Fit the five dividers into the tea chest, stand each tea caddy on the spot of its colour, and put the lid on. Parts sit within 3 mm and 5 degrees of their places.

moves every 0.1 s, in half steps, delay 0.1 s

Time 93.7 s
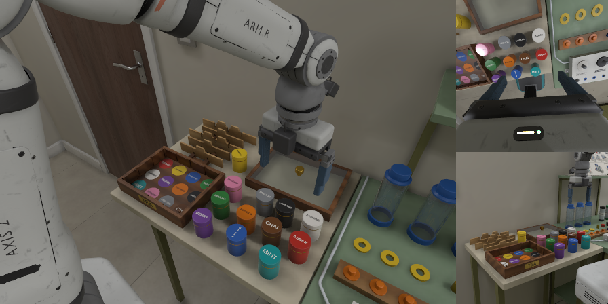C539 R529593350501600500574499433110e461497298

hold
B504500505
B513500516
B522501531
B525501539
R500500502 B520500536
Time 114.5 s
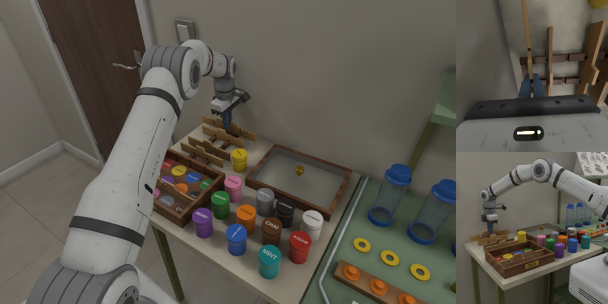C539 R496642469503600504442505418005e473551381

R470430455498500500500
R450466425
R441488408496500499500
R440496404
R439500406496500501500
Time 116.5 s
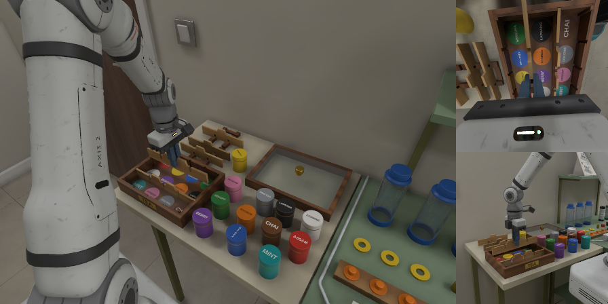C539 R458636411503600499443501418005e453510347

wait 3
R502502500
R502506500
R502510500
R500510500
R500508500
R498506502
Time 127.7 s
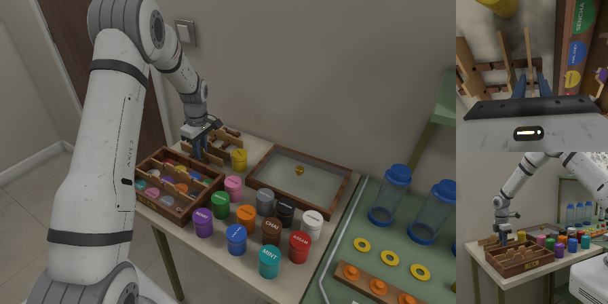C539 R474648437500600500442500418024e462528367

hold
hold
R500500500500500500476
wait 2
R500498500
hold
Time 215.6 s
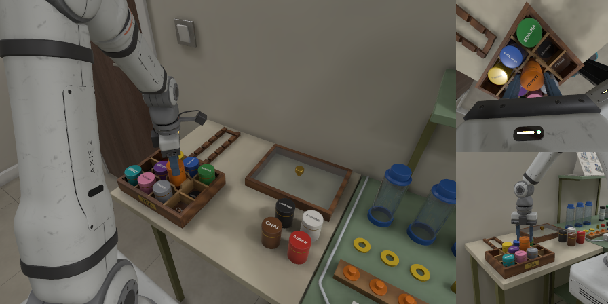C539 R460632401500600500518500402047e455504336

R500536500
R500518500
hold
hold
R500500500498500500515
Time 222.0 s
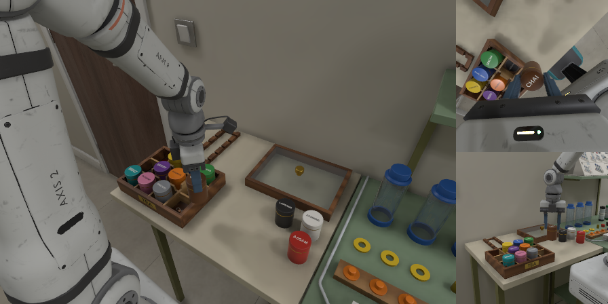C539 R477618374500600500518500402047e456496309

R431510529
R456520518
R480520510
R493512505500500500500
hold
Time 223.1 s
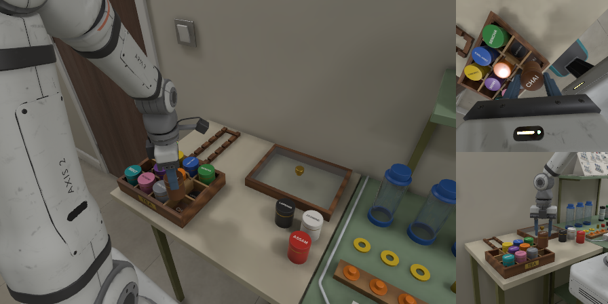C539 R464623380500600500518500402047e454497316

R500550498
R500552498
R500548500
R500536500
R500524500
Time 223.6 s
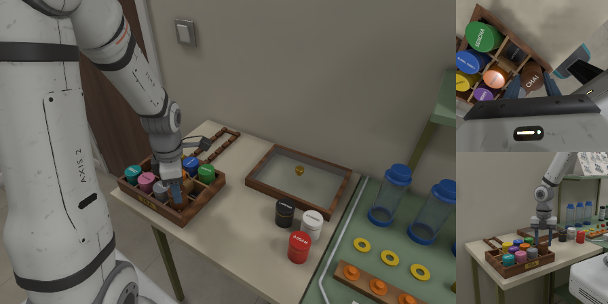C539 R464635380500600500518500402047e456500327

hold
R500504500
hold
hold
R500498500500500500515
hold
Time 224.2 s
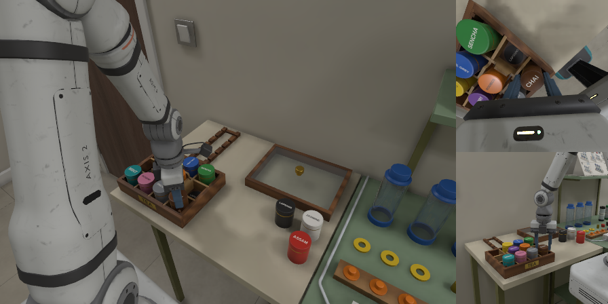C539 R464639380500600500518500402047e456502330

hold
hold
hold
hold
R500496498
R505474497
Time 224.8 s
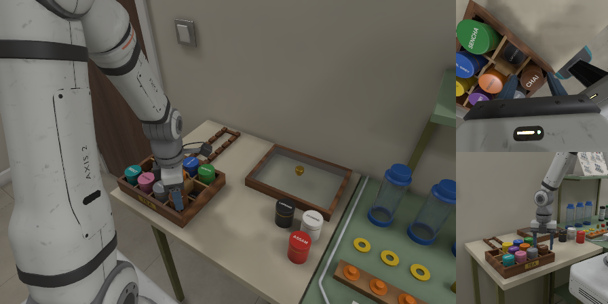C539 R464639380500600500518500402062e456501330

R514452493
R545460479
R579484465
R596498458
R599500457
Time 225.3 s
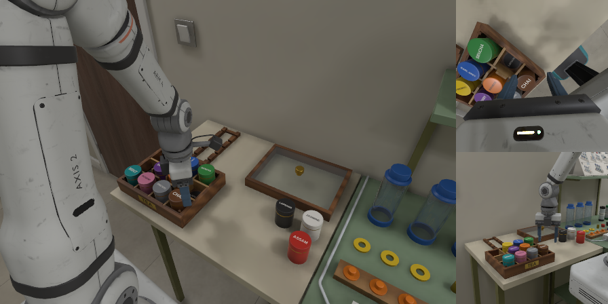C539 R473631375500600500518500402062e458499321

R597500456
R597500456
R599500457
R599500457
R599500457
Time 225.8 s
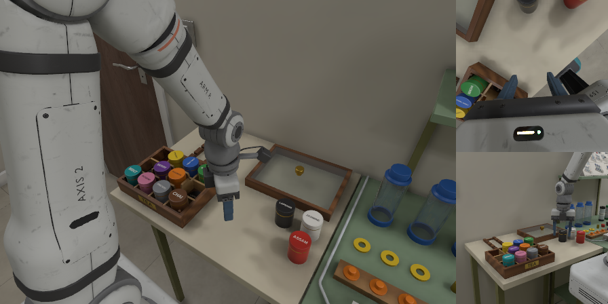C539 R499631363499600500517500402062e467498317

R599502457
R599502457
R599500457
R592502457
R583504464
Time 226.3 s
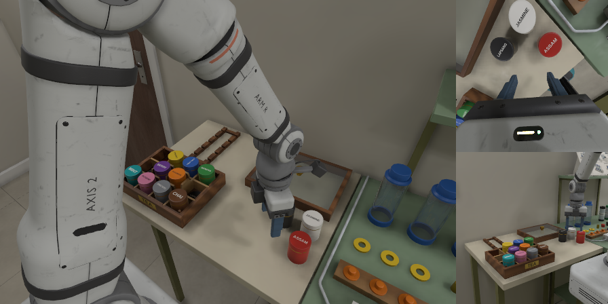C539 R525631352500600500518500402062e478501315

R560512475
R536520485
R516516493
hold
hold
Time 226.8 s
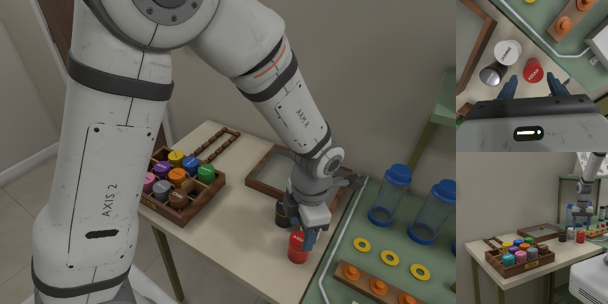C539 R538634345500600500518500402062e487504315

hold
hold
R500514498
R501530496
R501530496
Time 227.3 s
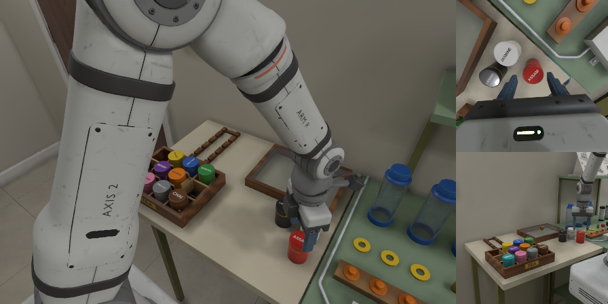C539 R538635345500600500518499402062e488504316

R500522498
R498510498502500500500
hold
R500500500
hold
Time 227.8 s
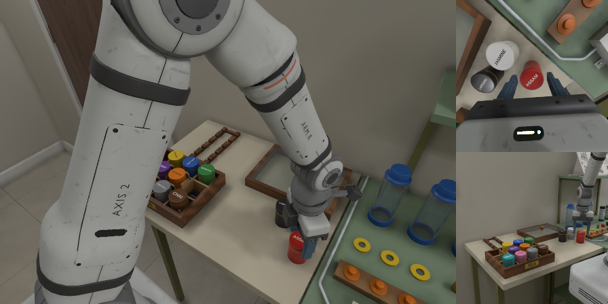C539 R538640344500600500518500402062e491506317

R500500500500500500481
hold
hold
hold
hold
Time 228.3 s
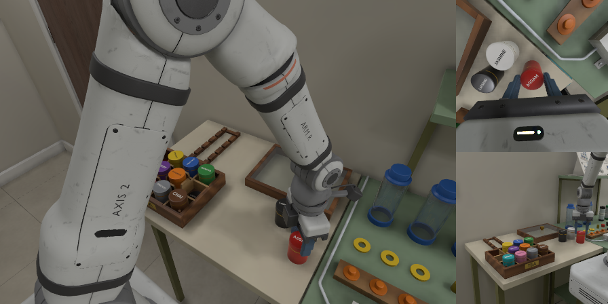C539 R538640345500600500518500402047e491506317

hold
R500494500
R500470500
R500440500
R498412502
R493404507
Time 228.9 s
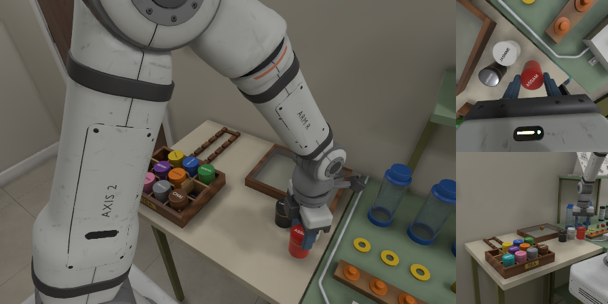C539 R538632345500600500517500402047e487504315

R470424529
R443454552
R425480567
R420496572
R418502571
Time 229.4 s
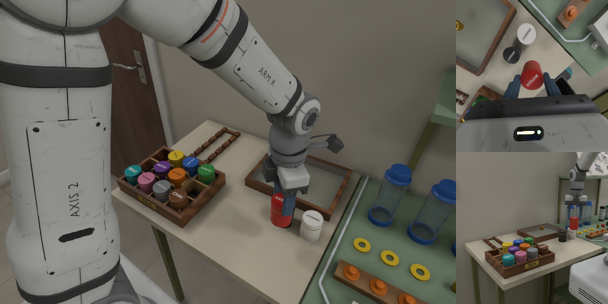C539 R526618356501600500518500402047e472498310

R418502573
R418500573
R420500572500500502500
R420502572
R418502573
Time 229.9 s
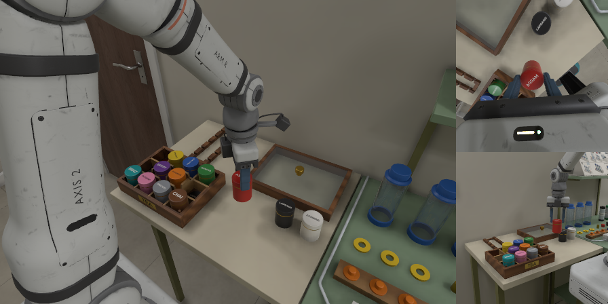C539 R505618375500600499518499402047e466498316

R418500573
R418500573
R420502574
R420502574
R418502573
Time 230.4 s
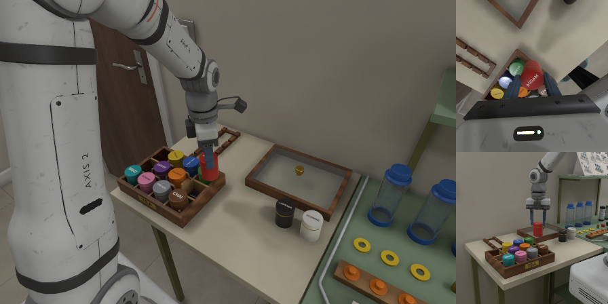C539 R483618395500600500518500402047e461500325

R418500573
R420500574
R420502574
R420502574500500500500
R420500572
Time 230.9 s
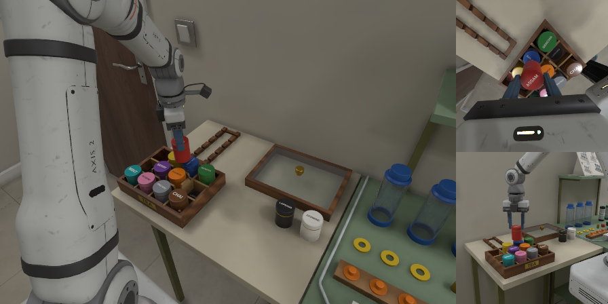C539 R462618414500600500517500402047e455505337

R425500568
R433504560
R450514543
R472522525
R490516510
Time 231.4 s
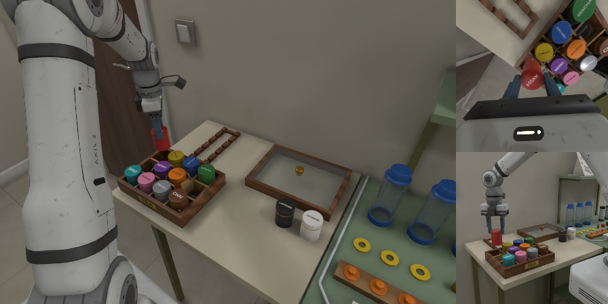C539 R445620429500600499518499402047e448512350

hold
hold
hold
hold
R500522500
R498546500
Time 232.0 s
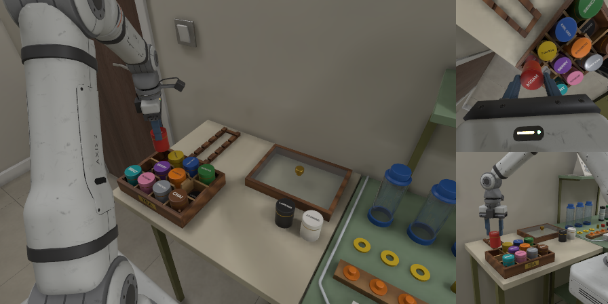C539 R444622430500600500517500402047e448513352

R498564500
R500566498
R500554498
R500536500
R500518500
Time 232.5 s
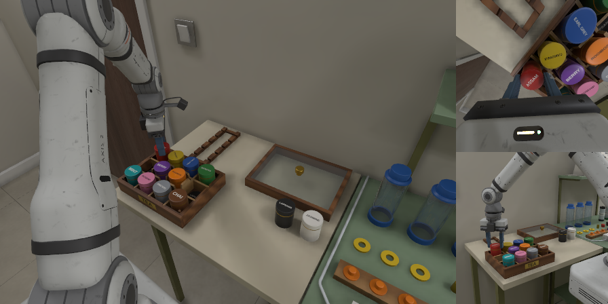C539 R444637430500600500517500402047e447518358

hold
hold
R500500500500500500515
hold
hold
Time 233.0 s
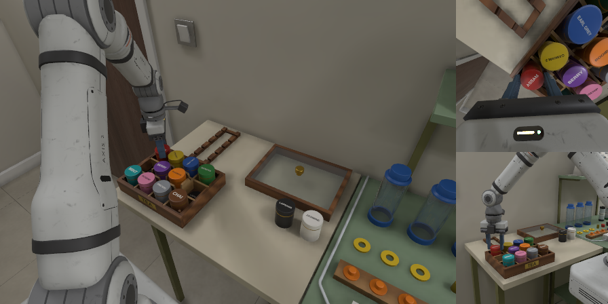C539 R444638430500600500518500402053e447519359

hold
R502496498
R507474495
R516454489
R545462468
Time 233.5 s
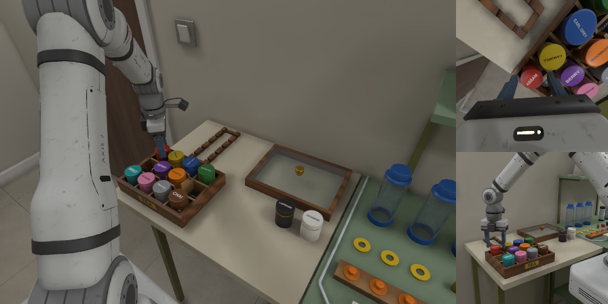C539 R445635430500600500518500402062e448518358

R575484450
R592498441
R592500439
R590500439
R590500439
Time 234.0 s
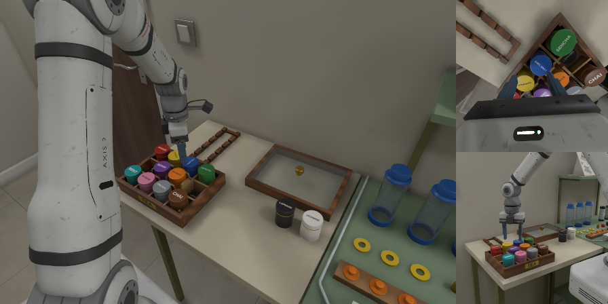C539 R466632416499600500518500402062e456511348

R592500439
R592500439
R590498441
R590498441
R590500441
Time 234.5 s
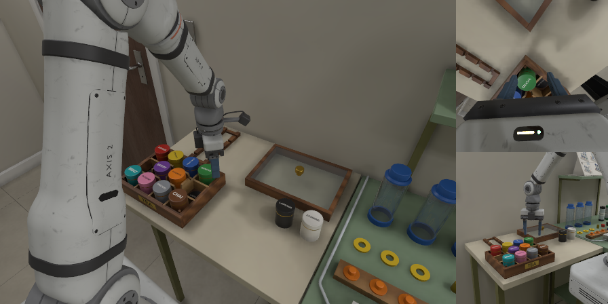C539 R490632399499600500518500402062e466507339

R592500439
R592500441
R592500441
R590500441
R590500441
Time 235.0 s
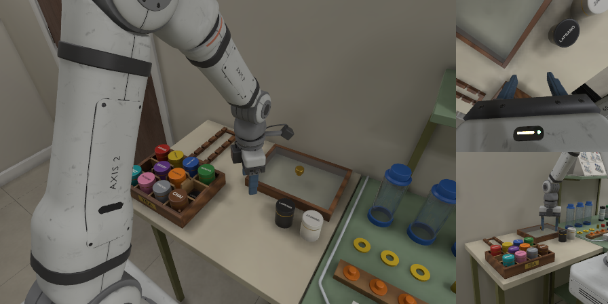C539 R514632383500600500518500402062e476505331

R585500444
R577502450
R556510464
R533520478
R514516491
